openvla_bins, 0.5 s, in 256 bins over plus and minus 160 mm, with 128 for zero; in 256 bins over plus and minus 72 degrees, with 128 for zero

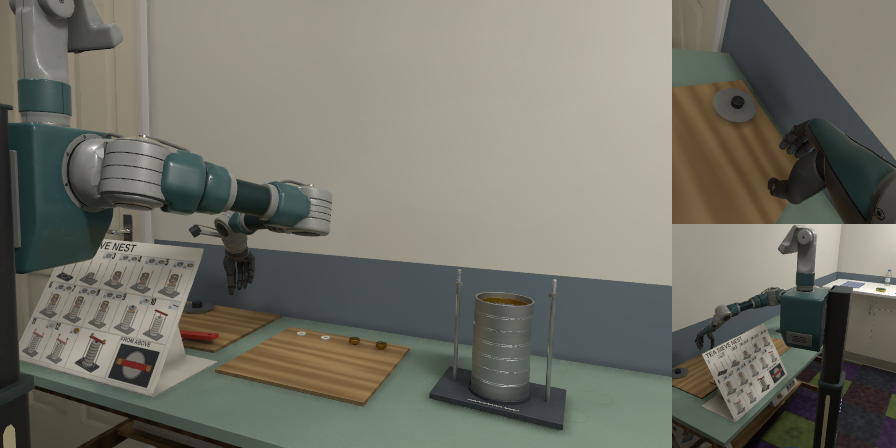R -291 179 1320, -3 99 10, -4 -10 99, 46, tips 15 17 124, 21 77 126, 4 77 125, -12 78 121, -28 79 109. Base. Camera 416, 2 -100 -10

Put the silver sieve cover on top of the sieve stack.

54 144 182 128 120 128 121 128 128 128 128 128 128 128 128 128 128 128 128 128 128 128 128 128 128
